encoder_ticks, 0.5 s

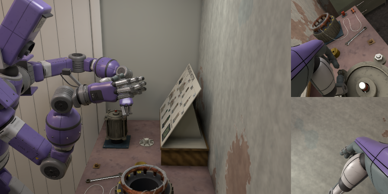R joints 60 -3 15 136 8 -70 79, 545 -237 489, 83 53 18, 52 -85 10, 96, tips 15 -12 123, 21 106 124, 4 106 125, -13 107 122. L joints 113 52 -95 87 121 -64 -60, 519 179 165, 0 2 -100, -7 100 2, 9, tips 18 -30 106, 18 -64 108, 7 -43 70, -10 -40 63. Torso joints 448. Base. Camera 525 -1099 747, 7 93 -35, 100 -8 0
2730,2016,2218,3592,2136,1251,2950,96,15,-12,123,21,106,124,4,106,125,-13,107,122,3338,2639,969,3034,3421,1322,1363,9,18,-30,106,18,-64,108,7,-43,70,-10,-40,63,448,0,0,2048

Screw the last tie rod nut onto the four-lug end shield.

2727,2015,2218,3592,2136,1253,2949,96,15,-12,123,21,106,124,4,106,125,-13,107,122,3437,2734,839,3302,2955,1541,2248,8,18,-29,106,17,-65,108,6,-43,73,-10,-40,66,449,0,0,2048
